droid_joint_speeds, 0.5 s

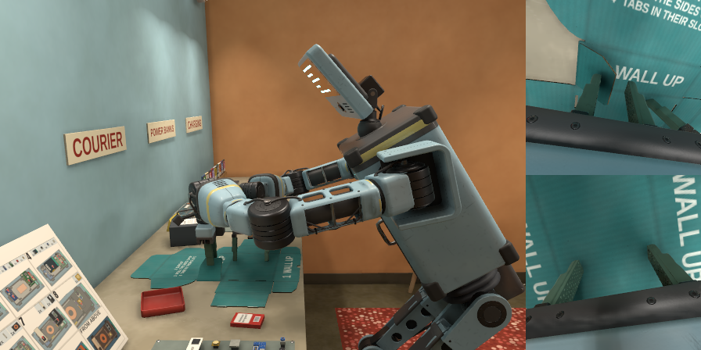R joints 98 26 -76 100 78 -77 -20, 494 -19 17, 0 35 -94, 100 -1 0, 90. L joints 108 20 -76 75 82 -89 53, 594 81 54, -1 -16 -99, 1 -99 16, 35. Torso joints 363. Base. Camera 292 1268 494, 12 -98 -16, -99 -11 -4

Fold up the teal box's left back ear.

[0.00, 0.00, 0.00, 0.00, 0.00, 0.00, 0.00, 0.18, -0.13, -0.01, 0.03, -0.02, -0.03, 0.18, -0.04, 0.68, 0.001, 0.000, 0.000, 0.002]
